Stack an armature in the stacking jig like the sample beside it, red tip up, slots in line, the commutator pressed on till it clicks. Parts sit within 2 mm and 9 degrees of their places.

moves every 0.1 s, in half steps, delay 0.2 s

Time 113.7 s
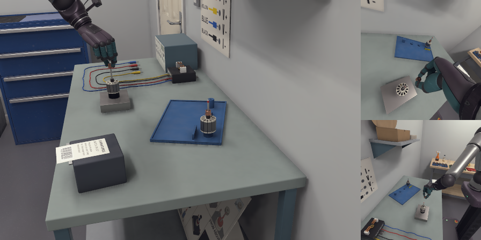C525 R441580529511598514580500441003t515535625i516561625m506544568r490541561l479540555e380469479

R492498503
hold
hold
R505500508
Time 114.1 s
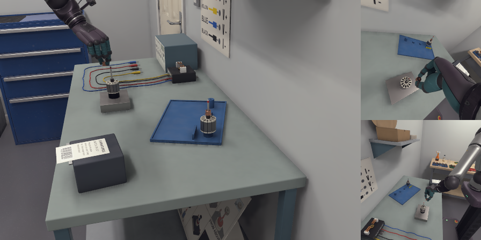C525 R435580533511598514581500441003t515535625i516561625m506544568r490541561l479540555e379469480

R514502519
R518504527500502500500
R518504527
R511504517
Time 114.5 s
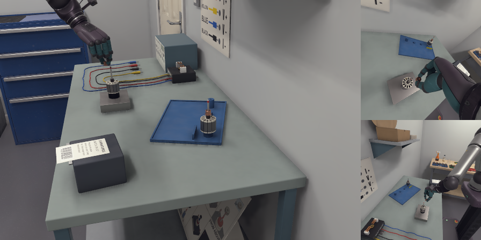C525 R436580535510598514581500441003t515535625i516561625m506544568r490541561l479540555e380470481

R505506508
R500506500
R500508498
R500510498
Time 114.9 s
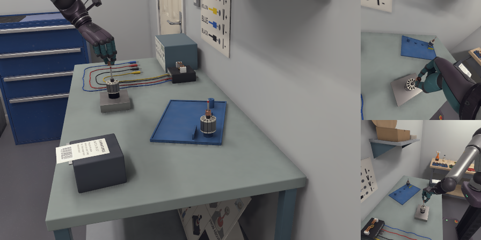C525 R438581538511598514581500441003t515535625i516561625m506544568r490541561l479540555e382472484

R500512498
R498516498
R498522496
R498526496
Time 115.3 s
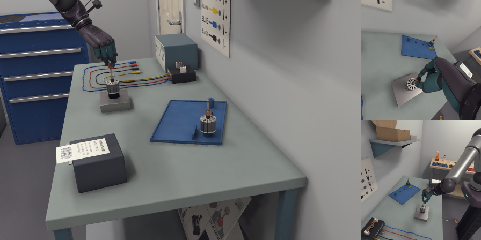C525 R439583538511598514581500441003t515535625i516561625m506544568r490541561l479540555e383473485

R498530496
R498532498
R498532498
R500526498
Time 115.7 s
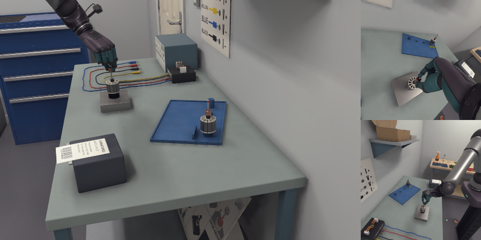C525 R438587538511598514581500441003t515535625i516561625m506544568r490541561l479540555e384474487

R500520496t501504499i500496500
R500514496t500501500i500499500
Rt500499500i500501500
Rt500497500i500503499
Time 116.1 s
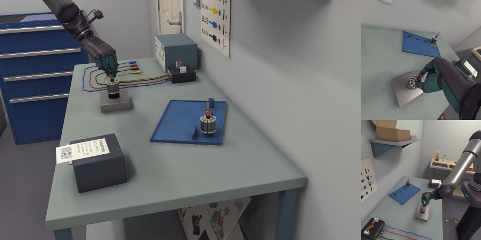C525 R438592538511598514581500441003t515535625i515561626m506544568r490541561l479540555e386476490

R498500498t500495500i500505500
Rt500496500i500504500
Rt500496500i500501500m500500502r500500502l500500502
Rm500499503r500499503l500499503
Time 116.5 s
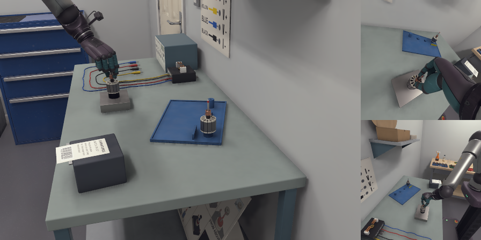C525 R438593538511598514581500441009t515531625i516565626m506544568r490541561l479540555e386477490

Rt500499500i499499500m500499504
R500496498498500500500t500500499r500500502l501499503
R500488498494500502500m500500502r500500502
R502482498493500507500m500501502
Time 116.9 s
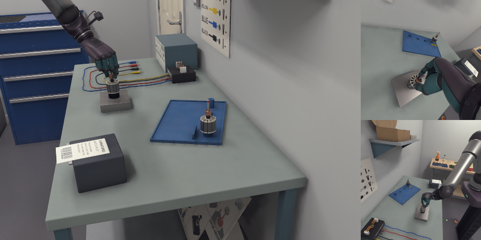C525 R438593538511598514581500441011t515528625i516565625m506543571r490540563l478539558e386477490

R502478498491500507500r500500501
R502482498493500507500t500504500i501494500r500500501
hold
R500496498t500504500i501494500
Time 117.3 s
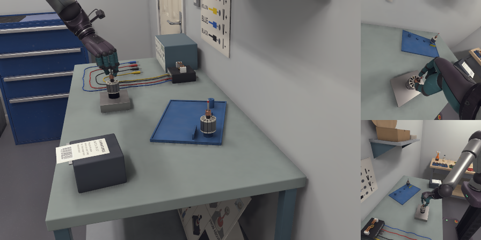C525 R439590538508599510581500441011t515529624i515565626m506544574r490540566l479539560e386477490

R500500498t500504500i501495500
Ri500497500
R500502496t500504500
R500502496t500501500i500498499
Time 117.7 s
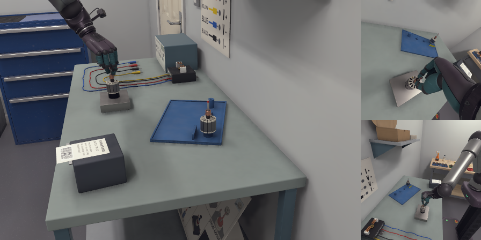C525 R439590538506599508581500441003t515533624i516558626m506544574r490540566l479539560e387477490

R498506496t500503499i501495498m500500498r500500498l500500498
R498508498t500501500i500498500m500500501r500501500l500501500
R498512498t500503499i500497499m500500499r500500498l500500499
R500516496m500500497r500501498l500501498
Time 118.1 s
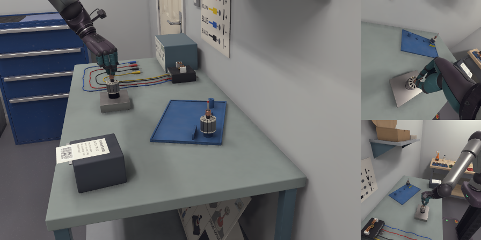C525 R439590538506599508581500441000t515536624i516555625m506544573r490540566l479539559e387477490

R500520496t500503499i501497499r500500497e512512505
R500522496m500500497r500500497l501500498
R498526496i500498500m500500498r500500498l501500498
R498526496
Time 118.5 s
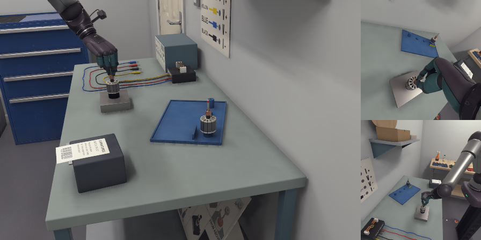C525 R439591538507599509581499441000t516536624i517553624m506544570r490541563l478540557e387478490

hold
R496522496
R496516496
R496510496
R496504498
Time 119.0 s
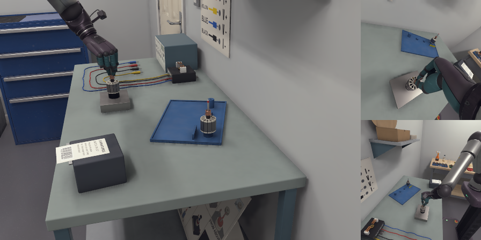C525 R440591538508599509580499441000t516536624i517552624m506544569r490541561l479540555e388478490

R496500498
hold
Rm500500499r500501499
hold
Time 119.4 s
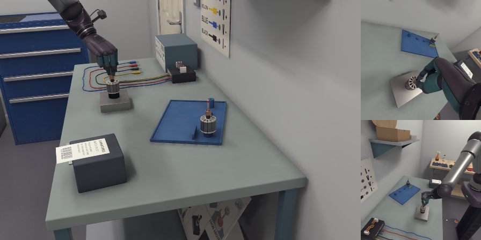C525 R439591538507599508580500441000t515536624i517553625m506544569r490541561l479540555e387478490

R498502496
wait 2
R498500496
R498498496t500501500i500499500
Rt500499500i500501500
R498496496t500497500i500503500
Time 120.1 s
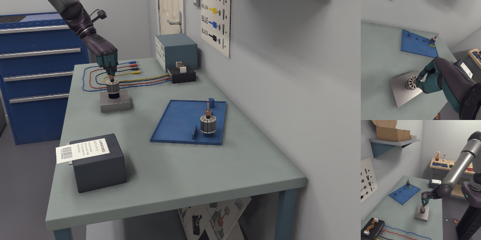C525 R439591538507599508581500441000t515537624i517553625m506544568r490541560l479540555e387478490

R494488495t500495500i499505500
R489478489t500489500i498514500m500500502r500500502l500500502
R480468478t500494500m500499504r500498503l500499502
R471460466i499507500m500500505r500499504l500499503
